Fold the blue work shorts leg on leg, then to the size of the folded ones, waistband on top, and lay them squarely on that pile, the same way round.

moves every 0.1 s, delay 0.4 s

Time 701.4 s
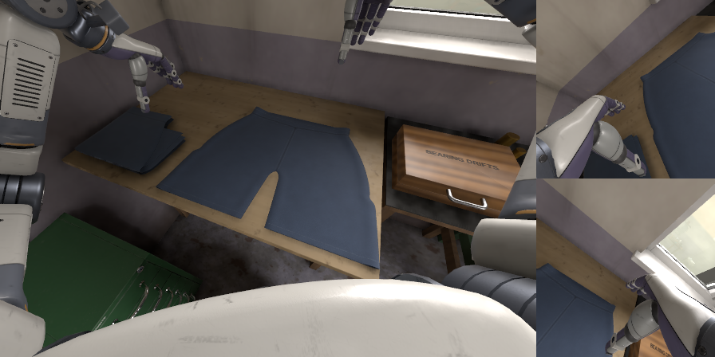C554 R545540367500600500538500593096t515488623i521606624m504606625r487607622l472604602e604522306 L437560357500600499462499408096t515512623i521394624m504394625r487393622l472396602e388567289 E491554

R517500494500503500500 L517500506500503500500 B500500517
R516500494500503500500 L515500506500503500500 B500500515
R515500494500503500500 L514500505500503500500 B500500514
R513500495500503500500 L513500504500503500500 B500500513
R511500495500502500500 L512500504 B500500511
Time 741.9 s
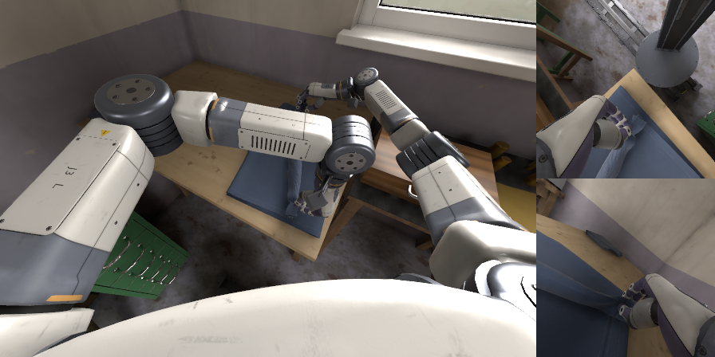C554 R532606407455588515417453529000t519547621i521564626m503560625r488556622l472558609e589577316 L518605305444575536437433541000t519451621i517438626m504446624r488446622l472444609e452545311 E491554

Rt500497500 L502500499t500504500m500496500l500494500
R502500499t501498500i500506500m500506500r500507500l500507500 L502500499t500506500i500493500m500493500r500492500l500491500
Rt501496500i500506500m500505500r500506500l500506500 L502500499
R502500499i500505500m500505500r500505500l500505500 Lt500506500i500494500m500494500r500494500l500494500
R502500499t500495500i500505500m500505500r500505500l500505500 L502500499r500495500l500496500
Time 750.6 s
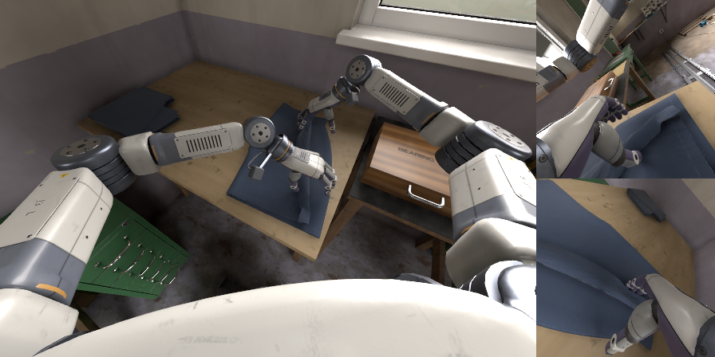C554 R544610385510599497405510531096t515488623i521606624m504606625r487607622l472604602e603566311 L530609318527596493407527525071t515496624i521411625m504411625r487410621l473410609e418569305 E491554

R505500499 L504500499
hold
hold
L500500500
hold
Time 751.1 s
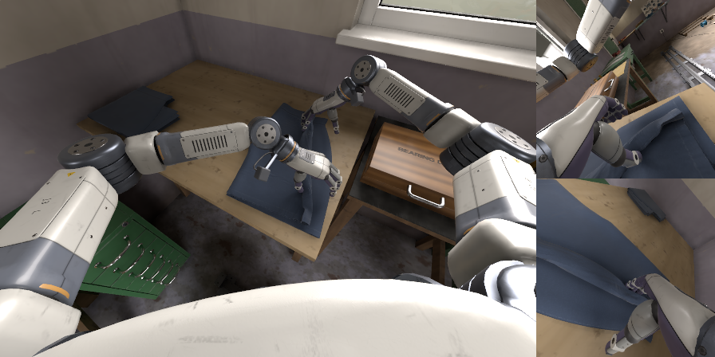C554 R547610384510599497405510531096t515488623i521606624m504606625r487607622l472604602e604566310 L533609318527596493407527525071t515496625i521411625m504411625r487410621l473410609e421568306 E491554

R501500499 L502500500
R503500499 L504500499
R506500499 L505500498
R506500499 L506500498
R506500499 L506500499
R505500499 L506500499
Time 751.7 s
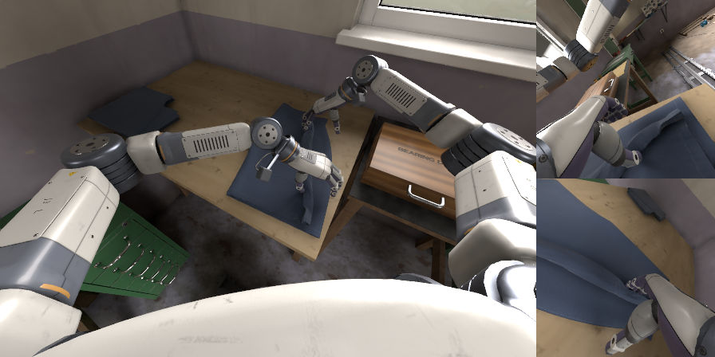C554 R548610384510599497405510531096t515488623i521606624m504606625r487607622l472604602e605566310 L534609318527596493407527525071t515496625i521411625m504411625r487410621l473410609e422569306 E491554

R506500499 L505500499e504496502
R506500498 L506500499
R506500498 L506500499
R506500499 L506500499
R506500499e503496499 L506500499
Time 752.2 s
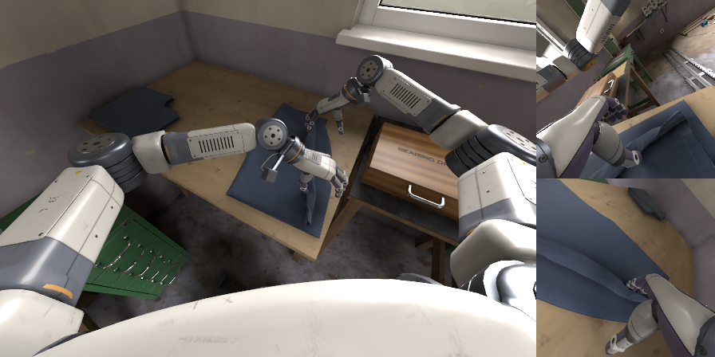C554 R551610384510599497405510531096t515488623i521606624m504606625r487607622l472604602e606566309 L537609317527596493407527525071t515496625i521411625m504411625r487410621l473410609e424568307 E491554

R506500499 L506500499
R505499499 L505499499
R505499499 L505499499t500499500
R506499499 L506499499
R506499499 L506499499t501498500
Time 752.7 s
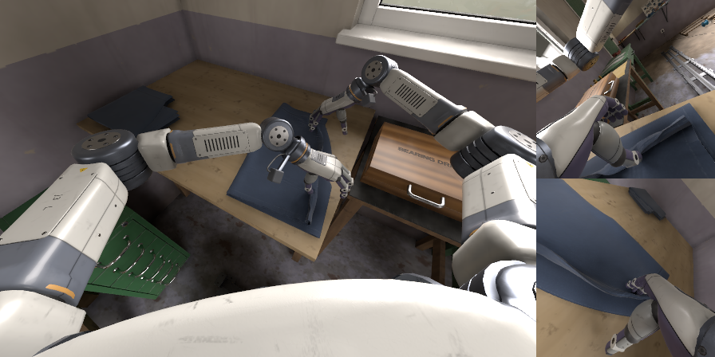C554 R554610383510599497405510531096t515488623i521606624m504606625r487607622l472604602e608565307 L540609316527596493407527525071t515496624i521411625m504411625r487410621l473410609e427567308 E491554

R506499499 L506499499
R505499499 L506499499
R506499499 L506499499
R506499499 L506499498
R506498499 L506499498
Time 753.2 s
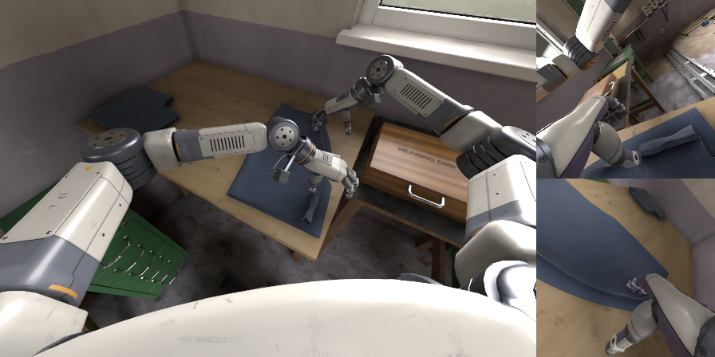C554 R557609383510599497405510531096t515488623i521606624m504606625r487607622l472604602e610565306 L543608316526596493407527525071t515496624i521411625m504411625r487410621l473410609e429567309 E491554

R505498499 L505499499
R505498499 L505499499
R505499499 L506499499
R506499499 L506499499
R506499499 L505499499
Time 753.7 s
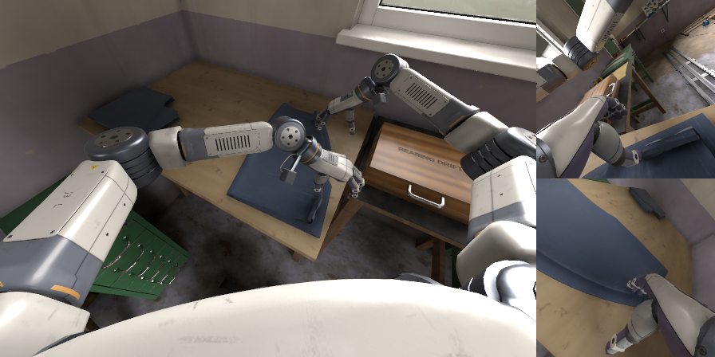C554 R560608382510599497405510531096t515488623i521606624m504606625r487607622l472604602e611564305 L546607315526596493407527525069t516495624i521411625m504411625r487410621l473410609e432566309 E491554

R505498499 L505498499t499501500
R503499499
hold
hold
hold
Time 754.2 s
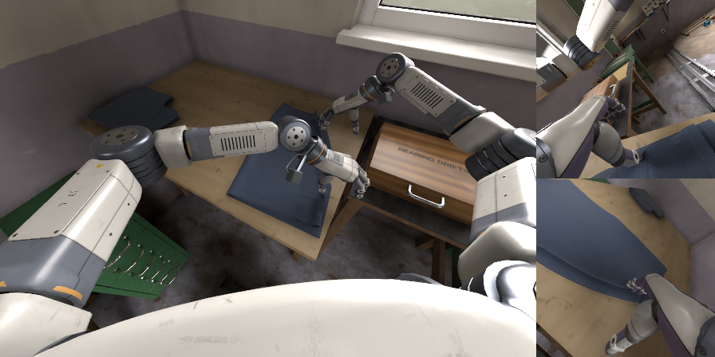C554 R563608381510599497405510531096t515488623i521606624m504606625r487607622l472604602e612564304 L549607314526596493407527525069t516495624i521411625m504411625r487410621l473410609e435566309 E491554

R500492501 L500496500500499500500
R500484501500501500500 L500492500500498501500t500503500i500498500m500498500r500498500l500496499
R499480502 L500489501500498501500
R499482503500501501500 L499489501500498501500t500505500i500496500m500495500r500495500l499495498e499486502
R498485504500501501500 L498488501500498501500
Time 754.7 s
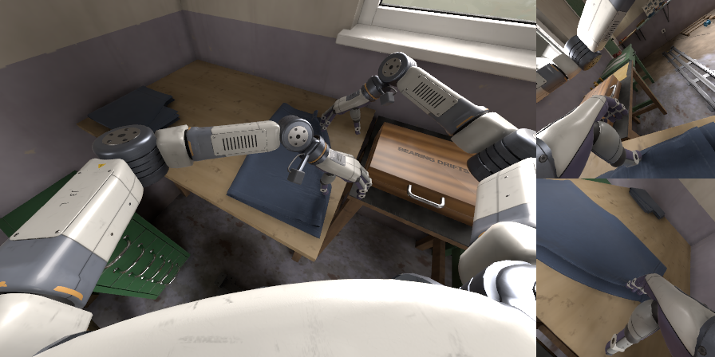C554 R563607381510599497405510531096t515488623i521606624m504606625r487607622l472604602e613564304 L549606314527596493407527524070t515496624i521411625m504411625r487410621l473410609e435565309 E491554

R497487504 L497488502500498502500t500502500l500498499
R497491505500501500500 L497488502500498502500
R497495506500502500500 L496487503500497501500
R495498510500502500500 L495487504500497501500
R492500514500502500500 L494488504500497502500
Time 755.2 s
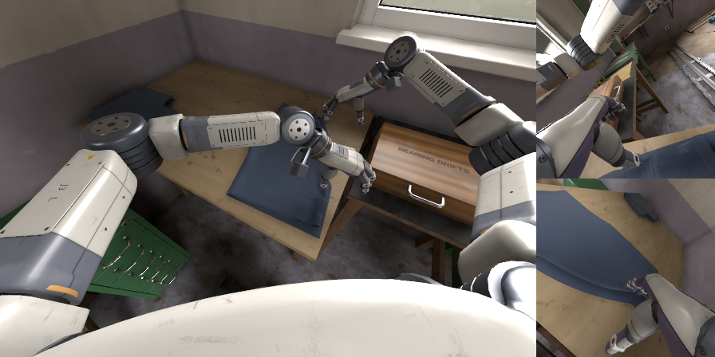C554 R563598383509600497406509532096t515488623i521606624m504606625r487607622l472604602e611561305 L549600315524597495405525521080t515501624i522406625m504406625r487405622l472405607e434559310 E491554

R488501518500503500500 L494489504500497502500
R486500522500503499500 L494490505500496502500
R484500524500502499500e475492518 L493491506500494502500
R484500524500502499500 L491493506500491502500
R485500522500503499500 L488493508500488502500
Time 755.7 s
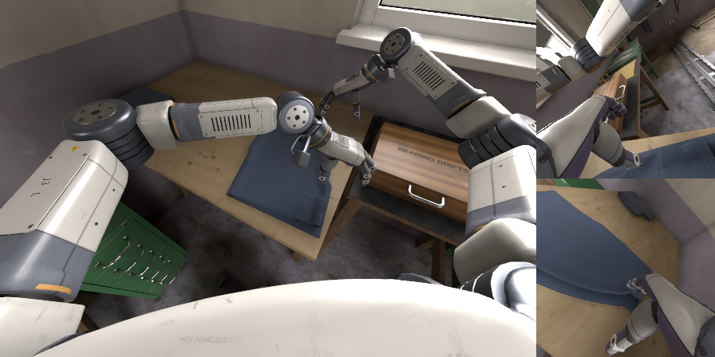C554 R559596389508600496407509536096t515488623i521606624m504606625r487607622l472604602e606560310 L546594317522597496404522515080t515501624i522406625m504405625r487405622l472404607e432553310 E491554

R487500518 L486494509499486502500e486476496
R490500514501502500500 L483494512499485502500
R493502509501502500500 L480494514499485502500
R495508505 L478494516499484502500
R496513504 L476495517499484502500
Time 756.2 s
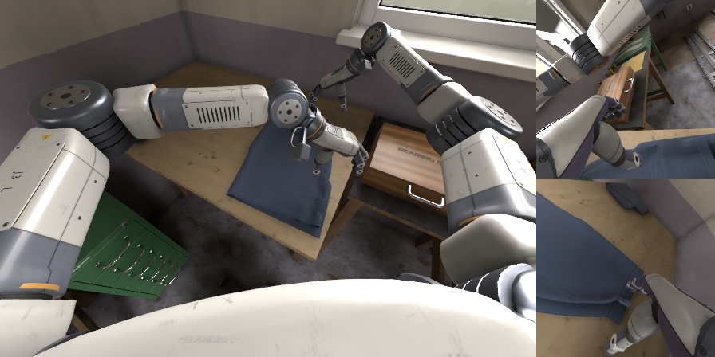C554 R551596401510599495409511540096t515488623i521606624m504606625r487607622l472604602e592557319 L540590321519598499402519498080t515501624i522406625m504405625r487405622l472404607e427543309 E491554

R496519503 L474495519500484503500
R497521503 L473495520500484503500
R498521502 L473496520499483503500e486482491
R499517501 L474496520499483502500e487484491
R499512501 L473496521499483502500e488486491
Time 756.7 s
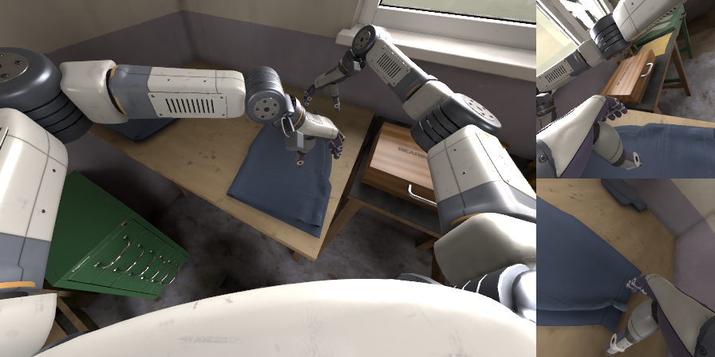C554 R548601404510599496410510542096t515488623i521606624m504606625r487607622l472604602e587559321 L528587330515599502406515469080t515501624i522406625m504405625r487405622l472404607e418533306 E491554

R500506500 L474497520499484503500
R502502499 L476498519499484503500
R505501498 L479498518500484502500
R508501497 L482499516500484502500
R509500496 L485499514499484503500
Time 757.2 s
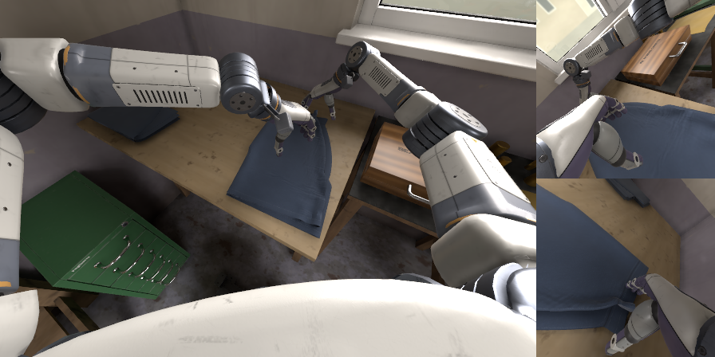C554 R548609405510599496410511542096t515488623i521606624m504606625r487607622l472604602e586562321 L514584340509599504419510442080t515501624i522406625m504405625r487405622l472404607e411526301 E491554

R511500495 L487500513499486502500
R512500495 L489501512499488501500
R513501494 L489502511499489501500
R514501493 L490502511499489501500e504495500
R515501493 L491503511499489501500e504495500
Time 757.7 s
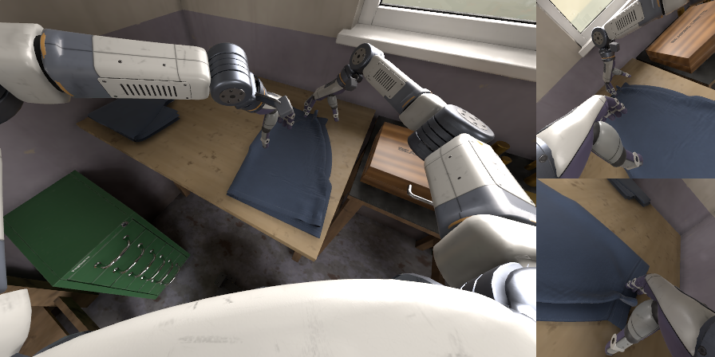C554 R551609403510599496410510542096t515488623i521606624m504607625r487607622l472604602e590563319 L504584349504600505439506421080t515501624i522406625m504405625r487405622l472404607e410522299 E491554

R515500493 L491503511499489501500
R514500493 L492504510499489501500
R513500493 L493504510499490500500
R513500493 L493505510499490500500
R513500493 L494505509499491501500
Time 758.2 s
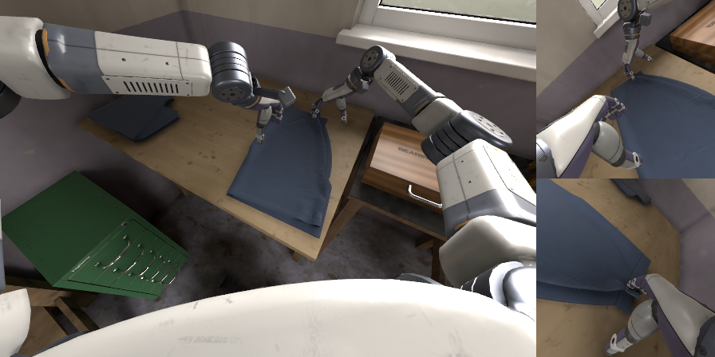C554 R559610400510599496410510542096t515488623i521606624m504607625r487607622l472604602e596564316 L499585355502600503456504410080t515501624i522406625m504405625r487405622l472404607e411521299 E491554

R512500494 L495505508499491501500
R510500494 L496505507499491501500
R509498495500501501500e509496495 L496505507499492501500
R508494495500502501500 L497505507499492500500
R506489495501502502500 L498505506500493500500
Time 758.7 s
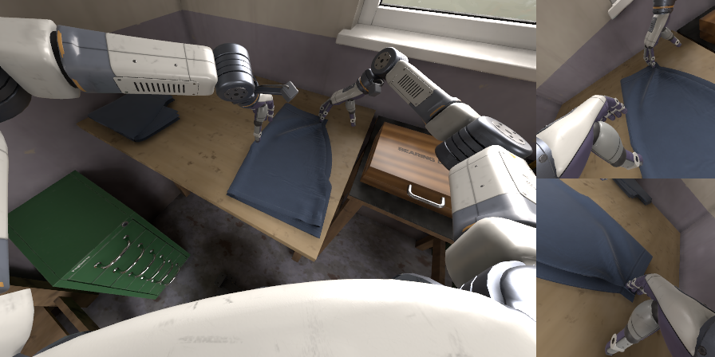C554 R566609396509599496410510542096t515488623i521606624m504607625r487607622l472604602e602564312 L495588359501600502473502404080t515501624i522406625m504405625r487405622l472404607e414522301 E491554

R505485494501502502500 L498505505500494500500
R505481494501503502500 L498504505499494501500
R504480494501503502500 L499504504499494501500
R503488496 L500503502
hold
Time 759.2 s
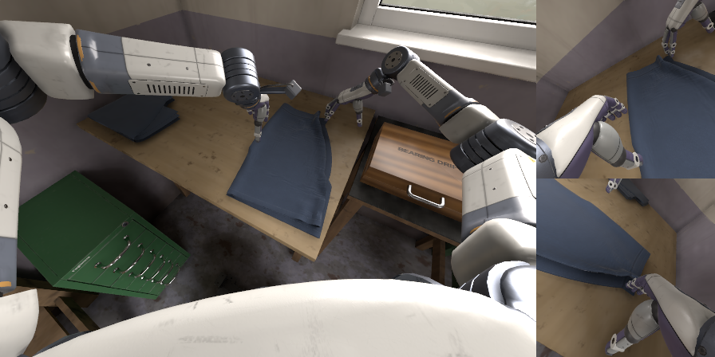C554 R569606393507600497411508544096t515488623i521606624m504607625r487607622l472604602e608563308 L494590363500600501486501401080t515501624i522406625m504405625r487405622l472404607e417523302 E491554

hold
hold
R499498498500502501500t500502501i500497501m500497500r500498500l500499501
R498496496500504501500t500504501i500496501m500495500r500496500l500497502 L500500501500501499500
R497495494501505501500t500510503i500498501m500499501 L500500501500502499500e499498499
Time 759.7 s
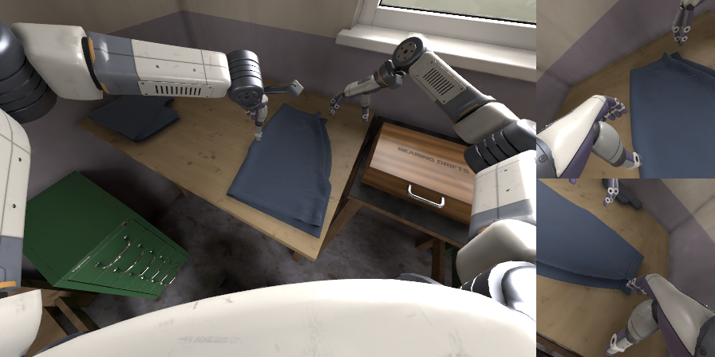C554 R571600391505600497412506547096t515488623i521606624m504607625r487607622l472604602e610561306 L493592364500600500492500400080t515501624i522406625m504405625r487405622l472404607e418523303 E491554

R496495494501506500500t500505501i500496500m500496500r500497500 L500500502500502500500
R496495493501507500500t500507502i500495501m500498500r500497500l500498501 L500500502500502500500
R496495493500507501500t500514502i500491502m500495500r500496500l500497502 L500500501500502499500
R496495492500508501500t500501500i500499500m501500500 L499500501500503499500
R495495491501508501500t500506501i500495501m500497500r500496500l500497502 L500501501
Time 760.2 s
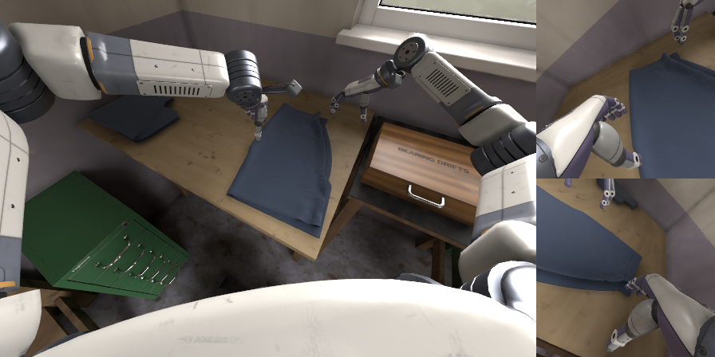C554 R569598389504600498415504553093t515495625i521602625m504603626r487602622l472601604e613561304 L493592364500600500490500401080t515501624i522406625m504405625r487405622l472404607e418523303 E491554

R495495490501509501500t500493498i500500499m500496500 L500501502500502500500
R495495490501509501500t500497498i500499499r500496500l500498501 L500501502500503500500
R494495489501509501500t500495498i500500499m500496500 L500501502500503499500
R492496488501509502500t500500499i500499500m500497500 L500502501501503499500
R493498487500510502500t500505501i500497501 L500502501501503499500
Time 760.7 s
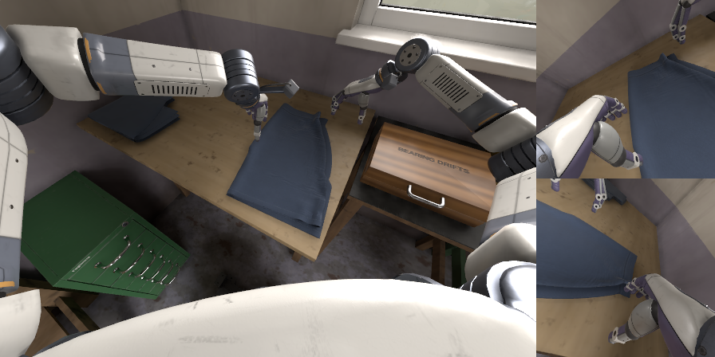C554 R567596385502600499424503565079t515502626i521594627m504598626r488597622l472596606e618560299 L493592365501600499486500401080t515501624i522406625m504405625r487405622l472404607e417524303 E491554

R492499487500511501500t501514501i500493501m500497500 L500502502500503500500
R492500485500512501500t500502500i500500499m500499500 L499502502500503500500
R490500484500513501500t500507500i500498500m500498500 L499503502500503499500
R489500482500515501500t500493499i500504499m500501500 L499503501500503499500
R487500481500515501500 L500503501500503499500
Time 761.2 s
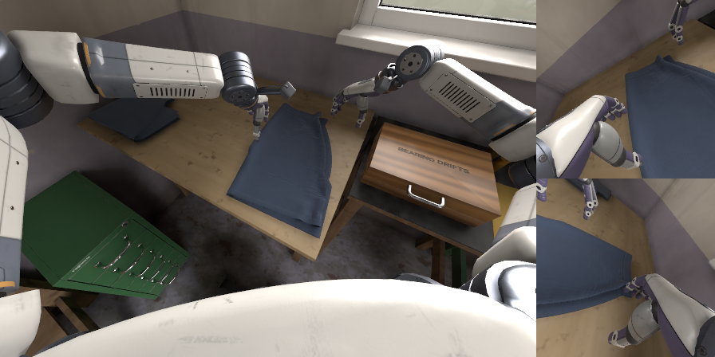C554 R563594379500600500437500578074t515504625i521591626m504593626r488594622l472595607e623559293 L493593366502600500480500402080t515501624i522406625m504405625r487405622l472404607e416525303 E491554

R485501479500515501500e504494495 L500503501500504500500
R484502478500515501500e502497497 L500503502500504500500
R484502477500515501500t500499500e500500499 L500503501500503499500
R483502476499516501500e499501502 L500503501500503499500
R483503477499516501500 L500505500500504499500
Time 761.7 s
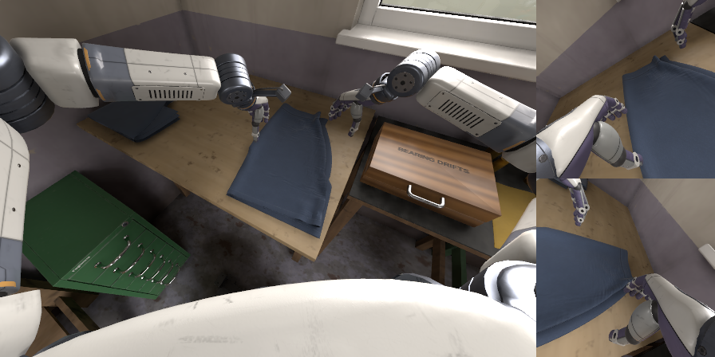C554 R557594369498600501459499591077t515501625i521593625m504593626r488594622l472595607e626557289 L493594367503600500474501403080t515501624i522406625m504405625r487405622l472404607e414527303 E491554

R484503479500516501500 L500504501500504499500
R485502480500515501500 L500504501500503499500
R485503480500515501500 L500504501501503499500
R487503483499515501500 L500504501501503500500
R489503486499515501500 L500505500500503500500
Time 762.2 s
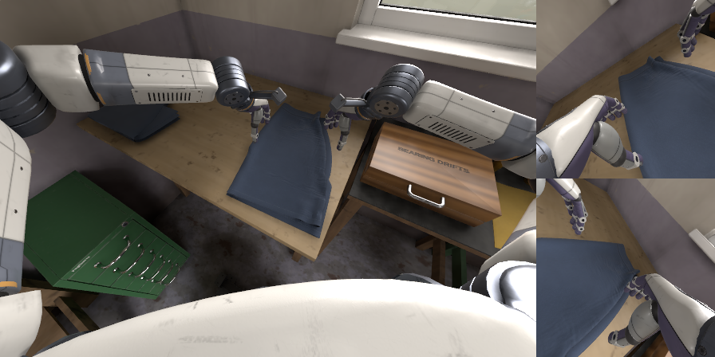C554 R548595357497600502487498599078t515500625i521593625m504593626r488594622l472595607e625558290 L493596367505600499467501405080t515501624i522406625m504405625r487405622l472404607e413529303 E491554

R492504489500515501500 L500505500500503499500
R494505491500514501500 L500505500500503499500
R495505494500509501500 L500505500
R496505496500504500500 L500506500
R497507496499502500500 L500507500500501500500
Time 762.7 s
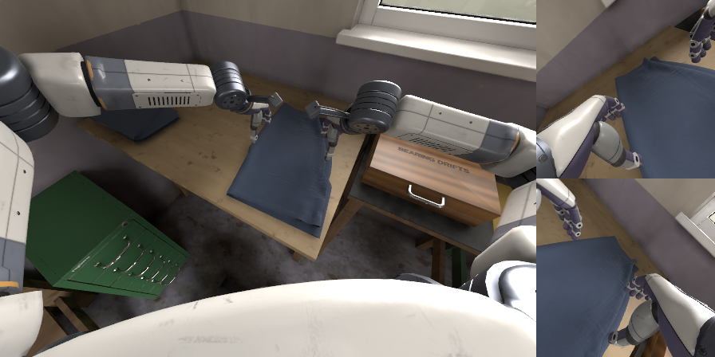C554 R542597348495600503515498599078t515500625i521593625m504593626r488594622l472595607e620561297 L493599367506600500462502407080t515501624i522406625m504405625r487405622l472404607e412531303 E491554

R497508496499502500500 L501507500
R498508497500502500500 L500508500499501499500e501502501
R498509497 L500508500
R498510497500502501500 L500508500
R498510498 L501508500
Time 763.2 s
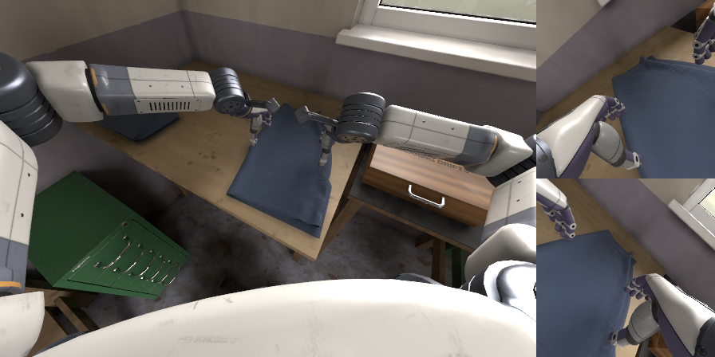C554 R540600346494600503525499597078t515500625i521593625m504593626r488594622l472595607e617563299 L493601367506600500460502408080t515501624i522406625m504405625r487405622l472404607e411533303 E491554

R499510499500502500500 L500508500500501500500
R499510499 L500508500
R499509499500501500500 L500508500
R500508499500501501500e500500499 L501507499
R500508500500502501500 L501506499500500499500
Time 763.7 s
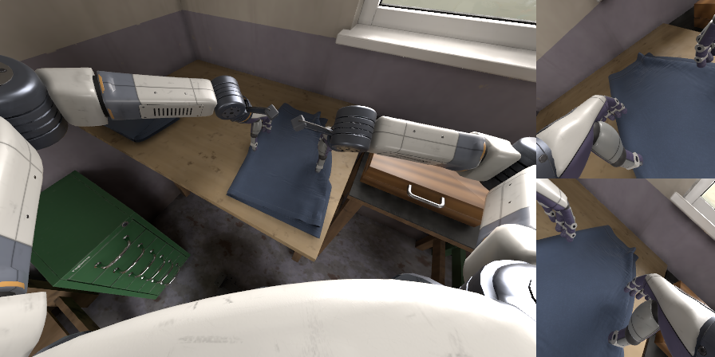C554 R539605345494600503528498596078t515500625i521593625m504593626r488594622l472595607e616566300 L493606367507600499459501409080t515501624i522406625m504405625r487405622l472404607e412536304 E491554

R500507500 L500505499500501499500
L499504500
R500502500
hold
hold
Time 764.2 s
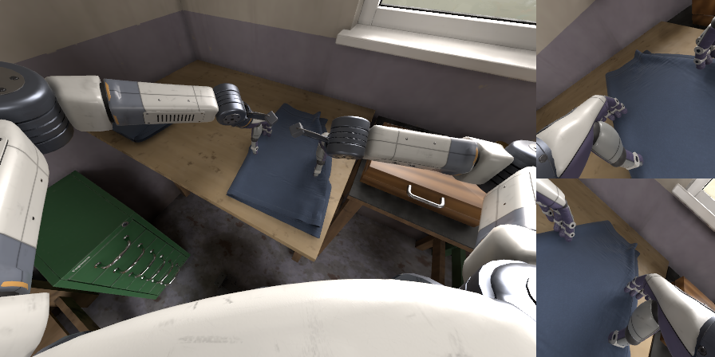C554 R539610344493600504530499595078t515500625i521593625m504593626r488594622l472595607e616567300 L494610367507600499458502409080t515501624i522406625m504405625r487405622l472404607e411538304 E491554

hold
R500501500 L501501500
R500503500 L501502500
R500504500 L500504500
R499503500 L500504500
R499503500 L500504500
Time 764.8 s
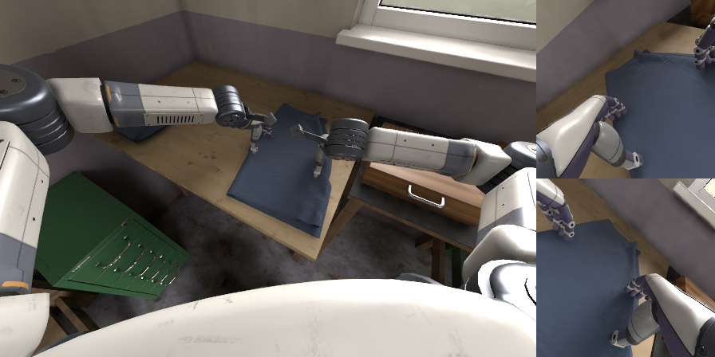C554 R539610344493600504530499595078t515500625i521593625m504593626r488594622l472595607e616567300 L493610367507600499458502409080t515501624i522406625m504405625r487405622l472404607e411538304 E491554

R500503500 L500504500
R500504500 L500504500
R500504501 Lr500501500
R499504501
R500504500 L500503500m500501500
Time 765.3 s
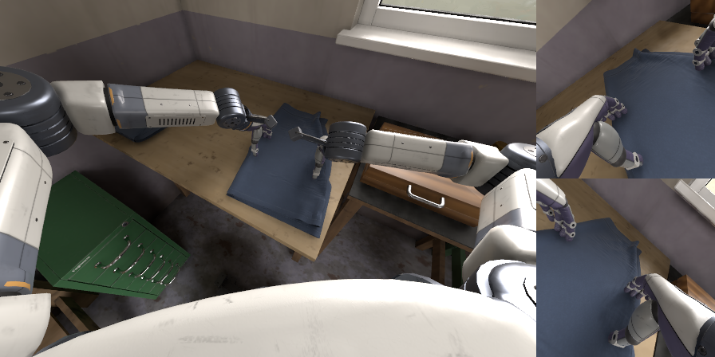C554 R538612344493600504530499595078t515500625i521593625m504593626r488594622l472595607e616568300 L494612367508600499458502409080t515501624i522406625m504405625r488405621l472404607e412540305 E491554

R500504500 L500504500
Rt500501500 Lt501500500
Lr499501501
L499504501
hold
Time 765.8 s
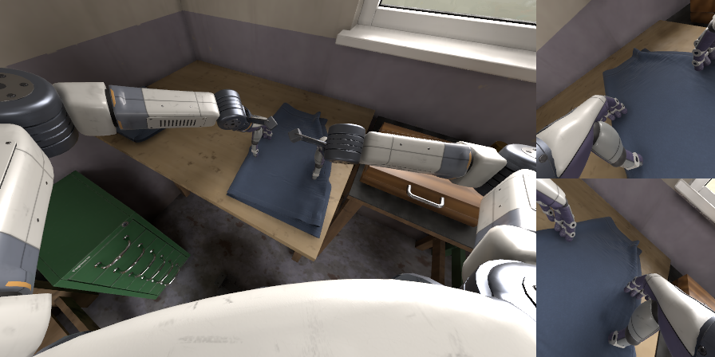C554 R538613345493600504530498595079t515500625i521593625m504593625r488594622l472595607e616569300 L494613367508600499458503409080t514501624i522406625m504405625r488405621l472404607e412540305 E491554

Lm501501500
Rt500501500 Lr499502500
hold
L500504500
Rt500502500 Lr499502501
L500505500t501499500
R500504500500500500500 L500505500500499500500
Rt500503500i500499500r500495500l500496502 Li499501500r500505500l500503501
R500505501t500508501i500496501m500498500r500493500l500494502 L499505500t501491501i499506501m500503500r500508500l500506502
Rt500514501i500493501m500496500 Lt501483501i499510501m500505500
R500504501t501517500i500492500m500495500 Lt501479500i500511500m500506500
Rt501518500i500493500m500495500 L500505501t501478499i500510500m500506500r500503500l500502501
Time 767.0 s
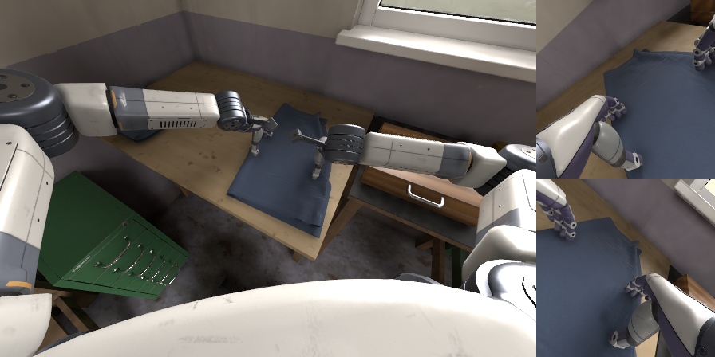C554 R538613345493600505531498595079t515500624i521593625m504594625r488594622l472595607e616569300 L494613368508600501458504409080t515501624i521406625m505406625r487405622l472405607e412540305 E491554

Rt501523498i499489500m500492500r500497500l500498500 Lt501482498i500508499m500507499r500506500l500505501
Rt501516499i500491500m500491500r500494500l500494500 Li500506499m499507499r500508500l500505501
Rt500509499i500494499m500491500r500492500l500492500 Lt500498500i500501500m499504500r500505500l500503500
Ri500495499m500491500r500489500l500490500 Lt499509501i500494500m500499501r500499500l500498500
Rt499500500m500492500r500491500l500492500 Lt499515501i500491500m500496501r500495500l500496500
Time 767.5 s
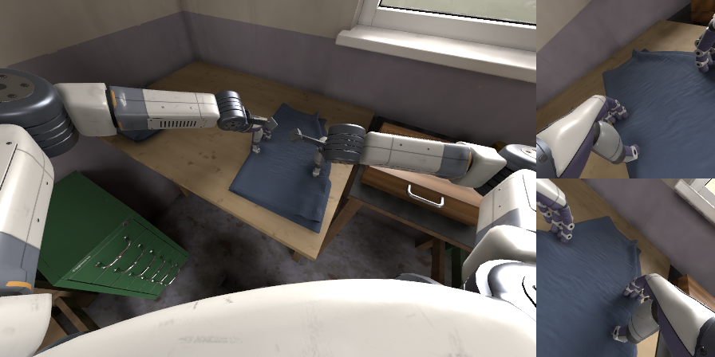C554 R538613345493600504530498595060t516513625i521584626m504590625r488587622l472589609e616569300 L494613367507600500458503409053t515484624i521419626m505412625r487412622l472411609e412540305 E491554

Rt499499500i500498500 Lt499516501i501491500r500494500l501498500
R500505500t499499500r500496500l500497500 Lt500516500m500497500r500495500l500498500
Rt499498500m500496500l500497500 Lt500513499i500498500m500497500
R500505499 Lt500511499r500498500
Rm500497500 Lt500502500m500499500r500504500l500504500
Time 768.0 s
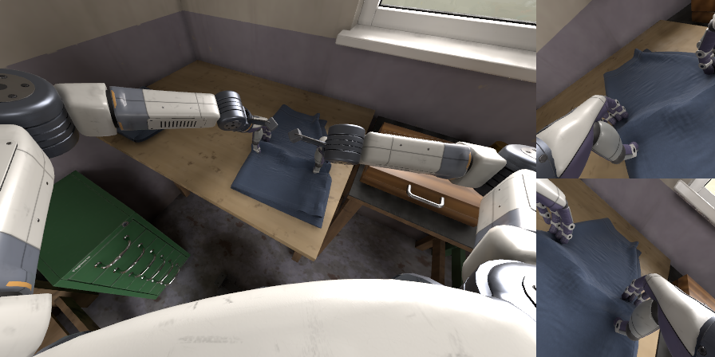C554 R538613345493600505530498595039t516523624i521575625m504580625r488574622l472576609e616569300 L494613367508600500458503409054t515484624i521416625m504414625r487415622l472412609e412540305 E491554

Rt499495501i500503500m500499500r500503500l500503500 Lt501490500i500504500m500502500r500506500l500504500
Rt499490501i500507500m500503500r500509500l500510501 Lt501479499i500509500m500505500l500503499
Rt499487501i500510500m500506500r500512500l500512500 Lt502469497i500514500m500508500
Rt499487500i500508500m500506500r500510500l501508500 L500505501t501477497i500511499m500508499r500504500l499501498
Rt499488500i500506500m500505500l500505499 Lt501489498i500508499m500508499r500508500l500506499
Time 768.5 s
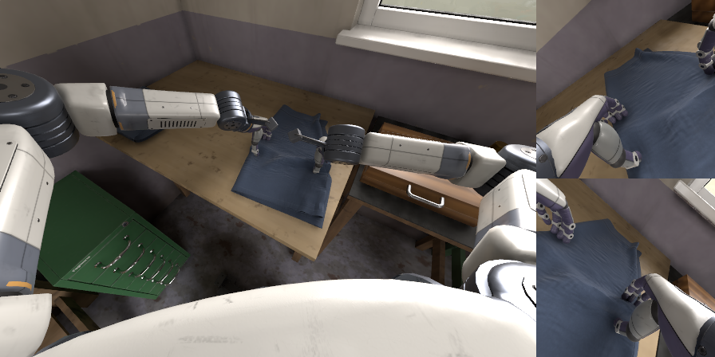C554 R538613345493600505531497595040t516522624i521575625m504579625r488572622l472573609e615569300 L494613367507600500459503409067t515495624i521413625m504412625r488415622l473417611e412540305 E491554

Rt499489500m500504501 Lt500499500m500508500r500510500l500509500
Rt499491500 L499505500t499503501r500508500l500508500
R500504500t499492500m500503501l500501500 Lt499504502r500506500l500505500
Ri500499500 Lt499505502i500500501r500504500l500503500
Rt500499500m500501500r500496500l500496500
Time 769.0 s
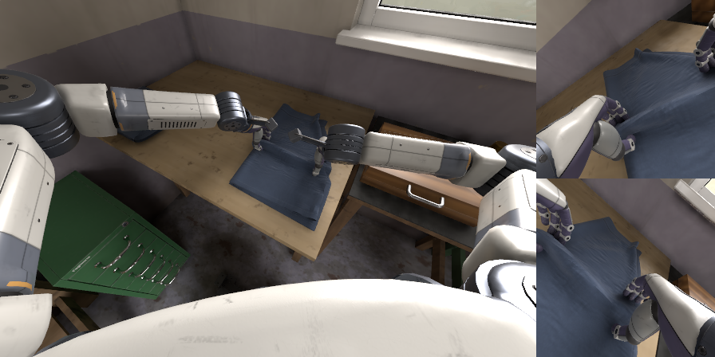C554 R538613345493600504531498595059t515510624i521585625m504584625r488584622l472586609e615569300 L494613368508600500458503409030t516470622i521427625m504422624r488424622l473423609e412540305 E491554

Rt500512500i500494500m500498500r500495500l500494500 Lt499508501i500497500m500500501r500499500l500498501
R500505500t501523498i500489500m500495500 Lt499514501i500492500m500496500r500492500l500491501
Rt502532495i500486499m500492499 Lt499517501i500490500m500493500r500488500l501491500
Rt501523496i500489499m500492499r500496500l500497500 Lt500515501i500491500m500493500r500489500l500490499
Rt500510499i500493499m500492500r500492500l500493500 Lt500514501i500494500m500494500r500491500
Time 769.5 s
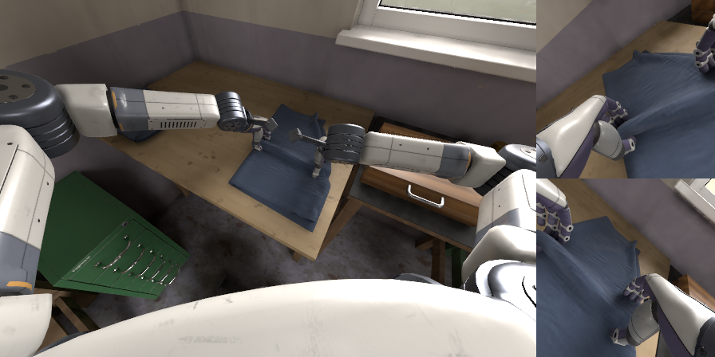C554 R538613345493600504531498595063t515507624i521584625m504585625r488581622l472583609e615569300 L494613368508600500458504409031t516472623i521428625m504424625r488429622l472428609e412540305 E491554

Rt499499502m500493501r500491500l500491500 Lt500513501i500496501m500496501r500494499
R500504499t499495502i500498500r500492499l500492500 Lt500512501i500499501
Rt499495501 Lt500508500i500503500m500501501r499500500l500502500
R500505499t499492501i500502500m500499500r500501500l500501500 L499505500t500495500i500502500m500501500r500505501l500504500
Rt499487502i500507501m500503501r500508501l500507500 Lt501482498i500507499m500504499r500506501
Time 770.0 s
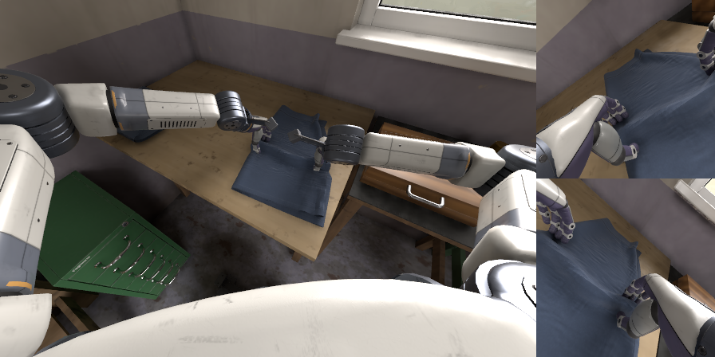C554 R538613345493600505531497595025t516533622i521570624m504575624r488573622l472575609e615569300 L494613368508600500459503409056t515486624i521416625m504416625r488415622l472415609e412540305 E491554

Rt499484502i500510501m500506501r500511500l500511500 Lt502471495i500511499m500506499r500505500
Rt500485502i500509501m500507501r500509500l501509500 Lt502472494i500512498m500507499r500504500l500501500
Rt500486501i500507501 Lt501485497i500508499m500507499r500506500l500505500
Rt500487500i500505500m499505500 Lt499499501i500504500m500506500r500507500l500507500
Rt499488500m499504501 L500505500t499505503i500501501r500507500l500507500
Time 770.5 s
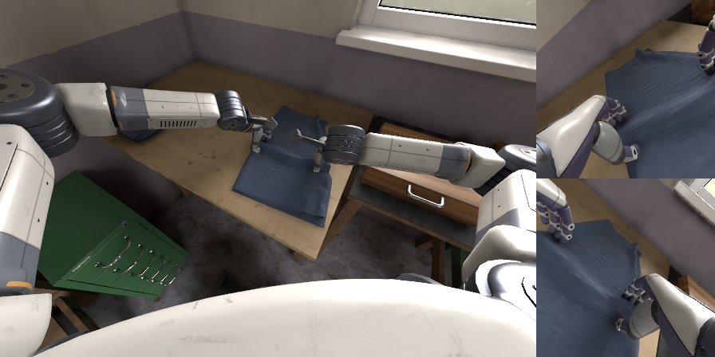C554 R538613345493600505531497595037t515524624i521575625m504576625r488576622l472578609e615569300 L494613368507600500458503409040t516476623i521423625m504419625r488419622l472419609e412540305 E491554

R500505499t499490500 Lt499506503m500504501r500506500l500505500
Rm500503501 Lt499505502r500505500l500504500
R501504500t500501500i500497500m500499500r500498500l500498500 Lt499505501i500499500
R501505500t500513500i500494500m500498500r500496500l500496500 Lt499507501i500497500m500501500r500500499l500499500
Rt501527496i500488499m500494499 Lt499513501i500494500m500498500r500495500l500494500
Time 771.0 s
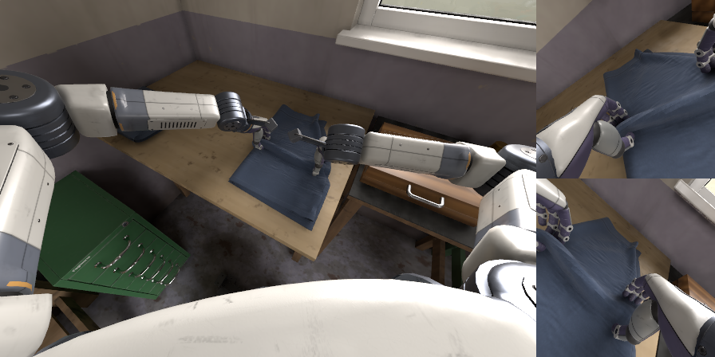C554 R538613345493600505531498595056t515511624i521582625m504581625r488581622l473583609e615569300 L494613368508600500458504409023t516466622i521430625m504425625r488428622l472427609e412541305 E491554

Rt502537491i499483497m500490498r500497500l500497500 Lt499516501i500493500m500496500r500492500l501491500
Rt502528493m500490499r500495500l500495500 Lt499515501i500494500r500492500l501492500
Rt500508498i500492499m500492500r500492500l500492500 Lt500514502i500495501m500497501r500493500l500496500
Rt499495503i500497500m500495501r500491500l500491500 Lt500513502m500497501r500495500
R500504499t499492504i500498501r500493500l500493500 Lt500512501
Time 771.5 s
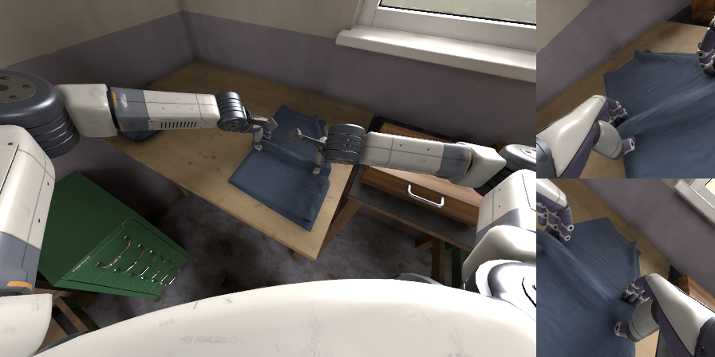C554 R538613345493600504530498595026t516533621i521571624m504576624r488577622l473579609e616569300 L494613368508600500459504409035t515474623i521425625m504424625r488426622l472423609e412541305 E491554

R500505499t499493503i500500501r500495500l500495500 Li500499500
Rt499494502r500496500l500497500 L499506500t500509500i500501499
Rl500498500 Lt500503500r500504500l500503500
Rt499493502i500503501m500500501r500502500l500502500 L499505500t500490499i500505499m500502499r500507500l500505500
Rt499488502i500507501m500504501r500508500l500508500 Lt501478497i500510499m500505499
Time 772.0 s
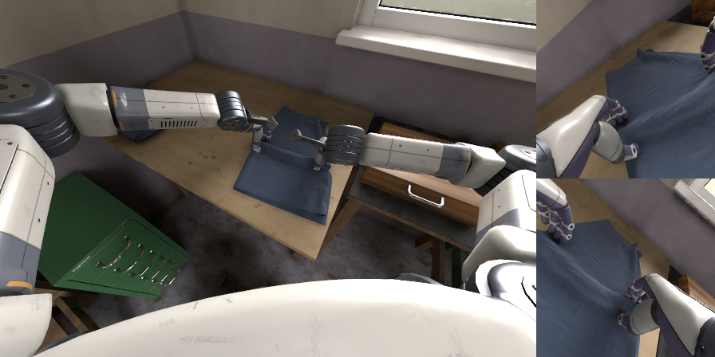C554 R538613345493600505531497595017t516536622i521566624m504569624r488566622l473568609e615569300 L494613368508600500458503409050t515485624i521420626m504421625r488419621l472419609e412540305 E491554

Rt499485502i500510501m500507501r500510500l500512500 L499505500t502468493i500515498m500508499
R500506500t500485501i500509500m500507501r500510500 Lt502475494m500508499r500504500l500503500
Rt500486501i500507500m500506501 Lt501491498m500507499r500506500l500506500
R500505500t500487501i501505500m500505501 L499505500t499503502i500502500m500506500r500507500l500507500
Rt499488501i501504500m500505501 Lt499506503i500501501r500506500l500506500
